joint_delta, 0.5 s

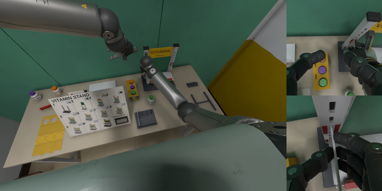R joints 31 9 -27 78 8 -75 113, 737 -188 166, 55 -16 -82, -15 -98 10, 0, tips 0 -7 144, 23 6 146, 0 7 146, -23 7 146. L joints 119 8 -118 99 -50 -19 -96, 663 -51 402, 68 -19 -70, -15 -98 12, 25, tips 0 22 145, 23 -102 129, 0 -20 147, -23 -102 129. Torso joints 923. Base. Camera 122 -16 785, 52 -12 -84, -23 -97 0

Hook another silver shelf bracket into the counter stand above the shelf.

R501497504489500509497500t500499500i500500500m500500500r500500500 L498499499496502501498500t500500500i500500500m500500500r500500500 B500500500
